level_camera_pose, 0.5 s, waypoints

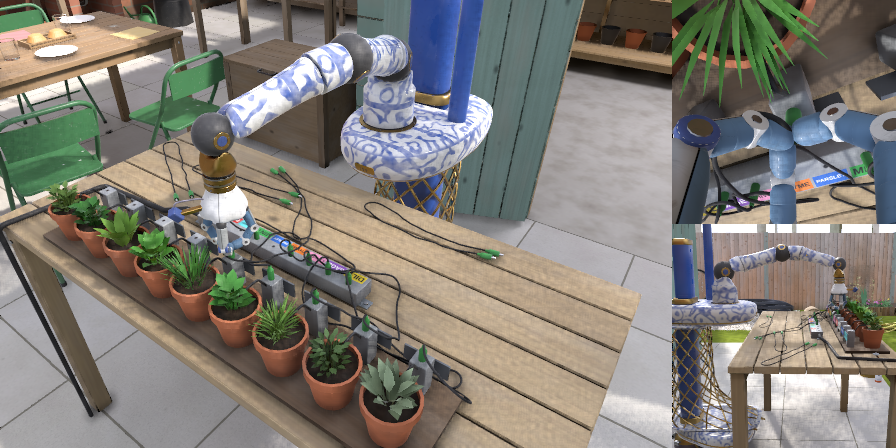R -219 627 784, -1 100 -2, 0 2 100, 0, tips 0 -1 131, 11 9 131, -9 4 130. Base. Camera 736, -1 58 81, 100 1 0
R445657446499600498500502600000t500500500i500500500m500500500 B500500500

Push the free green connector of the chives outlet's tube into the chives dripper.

R446657446500600497499503600032t500475502i511504502m488508503
